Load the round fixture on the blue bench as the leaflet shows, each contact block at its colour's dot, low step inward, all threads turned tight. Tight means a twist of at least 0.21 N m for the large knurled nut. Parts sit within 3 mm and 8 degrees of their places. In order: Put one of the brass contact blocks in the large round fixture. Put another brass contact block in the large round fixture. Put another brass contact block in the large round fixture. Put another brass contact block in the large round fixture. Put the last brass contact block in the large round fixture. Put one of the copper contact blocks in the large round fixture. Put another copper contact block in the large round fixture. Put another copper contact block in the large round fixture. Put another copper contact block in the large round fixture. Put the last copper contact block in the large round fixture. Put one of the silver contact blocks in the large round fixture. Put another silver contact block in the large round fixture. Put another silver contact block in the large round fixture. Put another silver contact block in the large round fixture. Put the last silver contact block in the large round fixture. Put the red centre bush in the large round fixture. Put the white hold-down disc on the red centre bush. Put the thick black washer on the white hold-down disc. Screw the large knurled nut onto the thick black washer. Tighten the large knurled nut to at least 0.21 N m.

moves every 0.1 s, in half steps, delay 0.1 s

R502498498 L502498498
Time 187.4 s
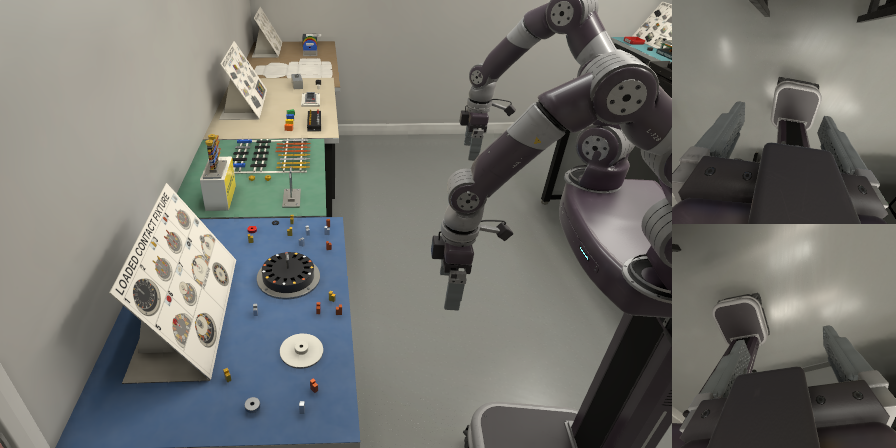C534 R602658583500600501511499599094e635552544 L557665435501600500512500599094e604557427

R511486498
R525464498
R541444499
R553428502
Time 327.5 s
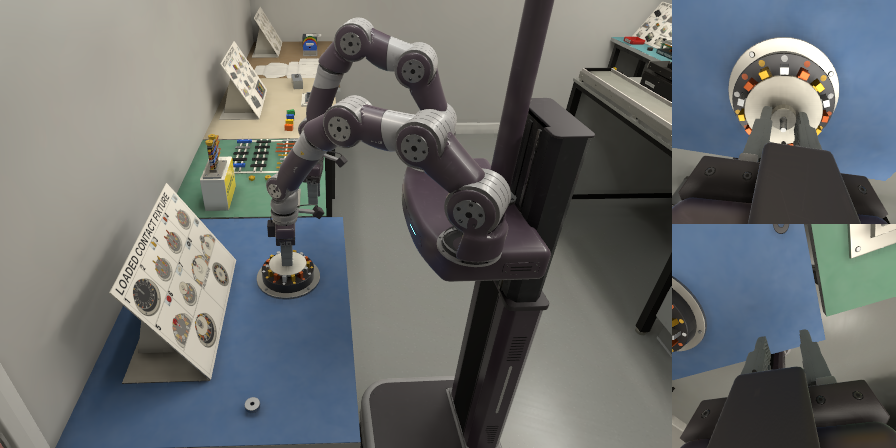C534 R483691567500600500511500599039e512570558 L467703508500600500494500600031e507593484

L503502499500500500510
hold
L503500499
hold
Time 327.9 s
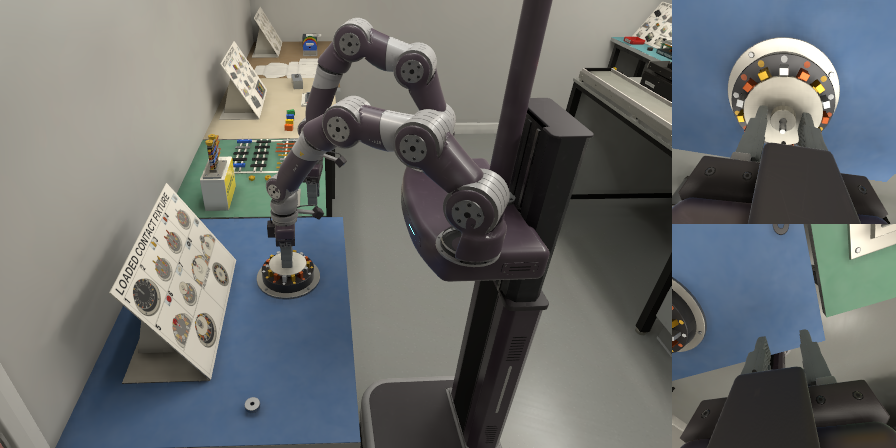C534 R483691568500600500511500599039e512570558 L467704508500600500494500600041e507594484

R501498498 L503492497
R484506503500502500500 L503474497
R465514509500504500500 L505452493
R440526515500508500500 L517436476
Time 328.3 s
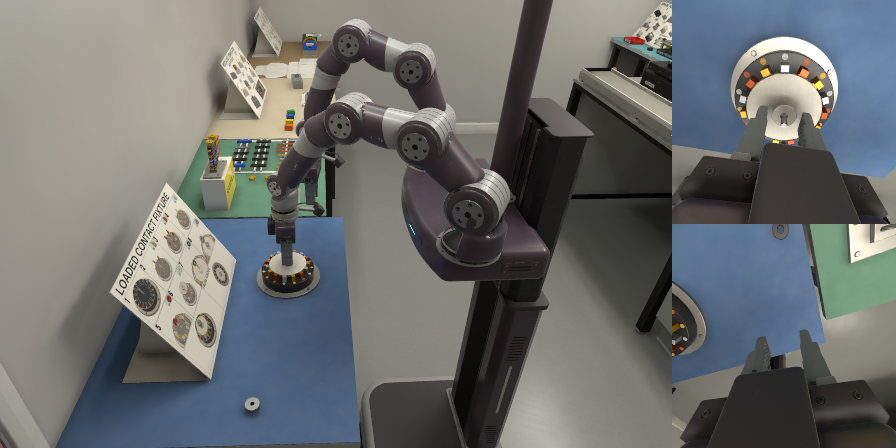C534 R480692568500600500512500599039e511571559 L468700507500600500494500600041e507592484

R419536520502512501500 L531432454
R409546523501516503500 L549448426
R409550523501516503500 L565468404
R421548519501514503500 L571486393
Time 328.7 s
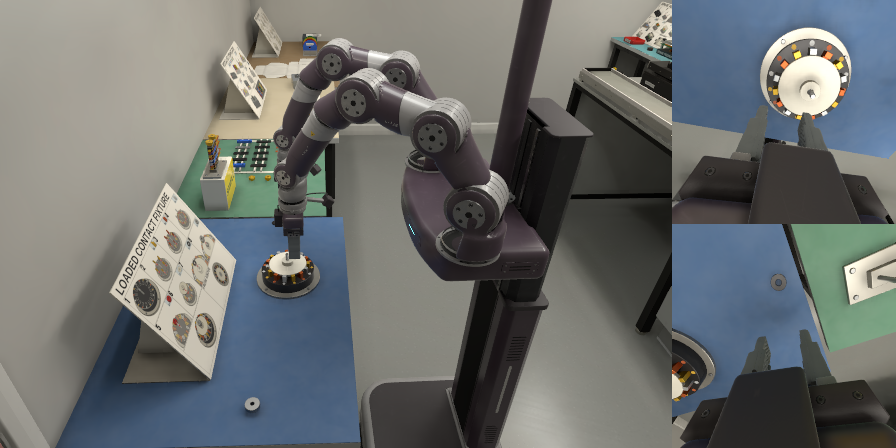C534 R463701573501600500522500598039e501583561 L475688496499600500494500600041e513578477

R440544515501512503500 L572496392
R463536508 L574502392
R482526504 L573504392
R493514502 L568506403
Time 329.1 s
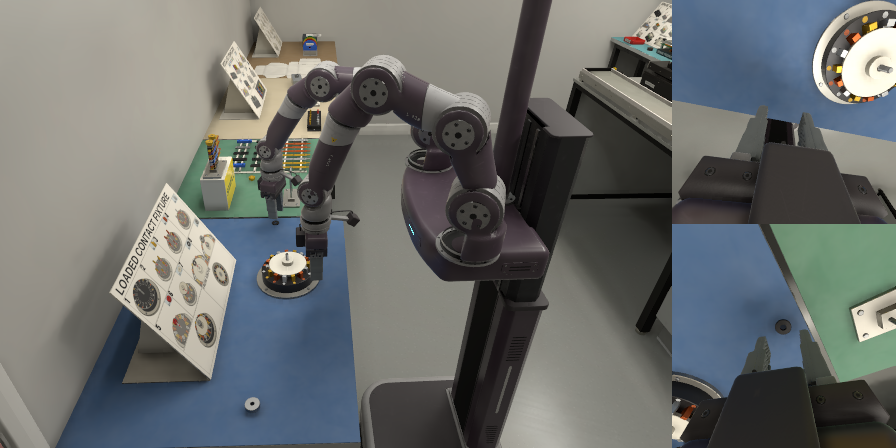C534 R451710576501600500528500596039e494598563 L490687473500600501494499600041e520568465

L557510416
L539514442
L524516466
L510510484
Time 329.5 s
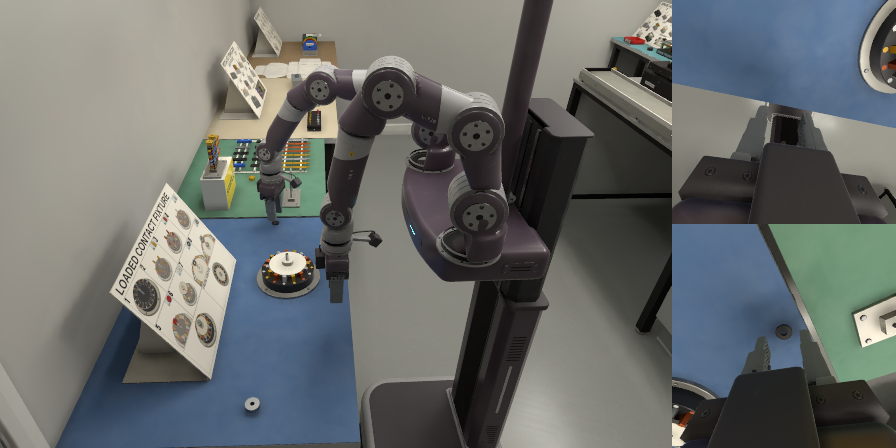C534 R451711576500600500528500596039e493600563 L500690459500600501494499600041e522566455

R503498499
L503500499
hold
hold
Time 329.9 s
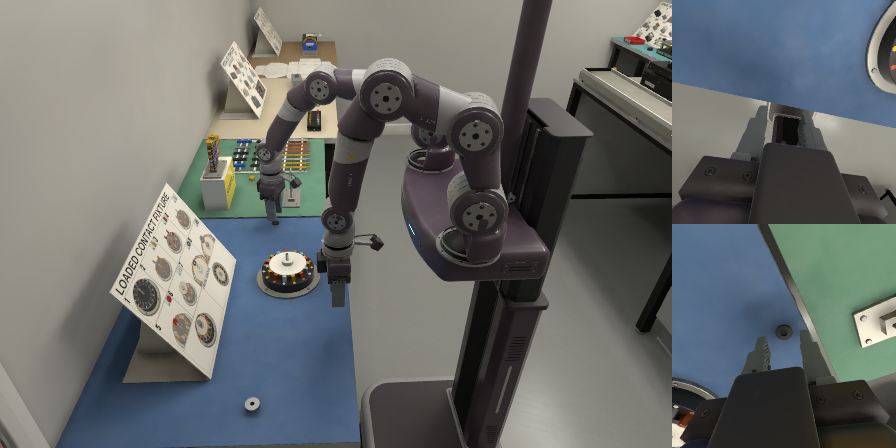C534 R451711576500600500528500596039e493600563 L501691457500600500494500600041e522567454

hold
R502510501
R502522501
R501526498
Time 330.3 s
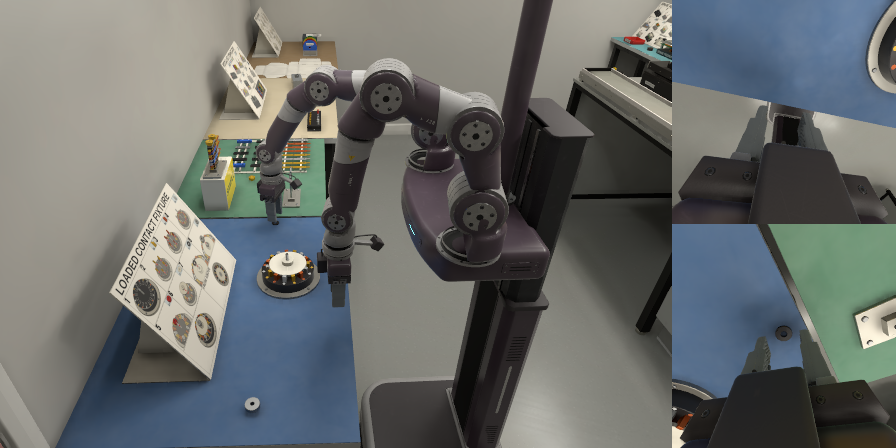C534 R451713576500600500528500596039e493600563 L501691457500600500494500600041e522567454

R501522498500502500500
R503514499
R503508499
hold
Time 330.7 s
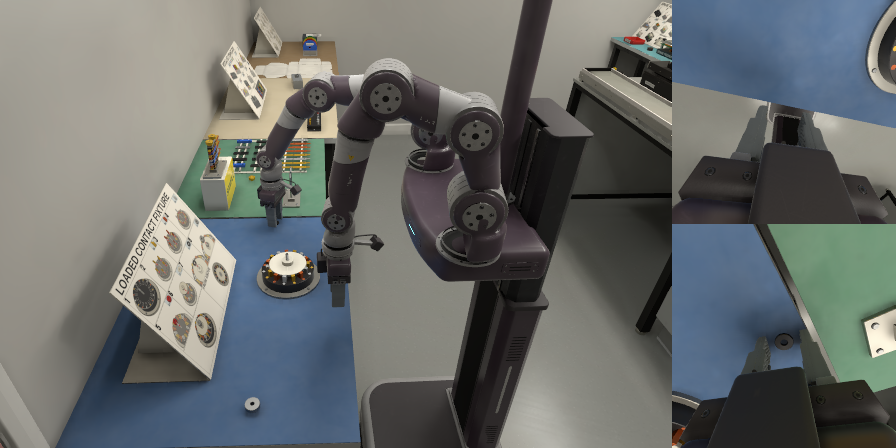C534 R451718576500600500529500596039e492605564 L501691457500600500494500600041e522567454

R503500499
R503498499500500500461
hold
hold
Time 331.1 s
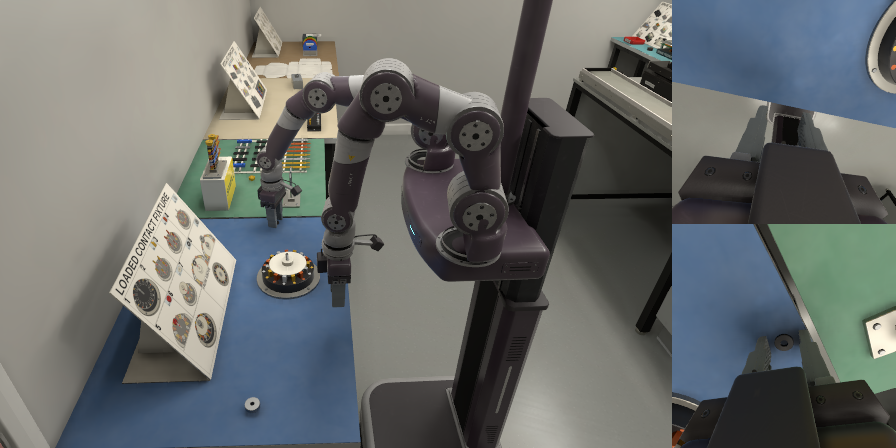C534 R451718576500600500529500596024e492605564 L501691457500600500494500600041e522567454

hold
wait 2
R503482491
R506464477
R513448450
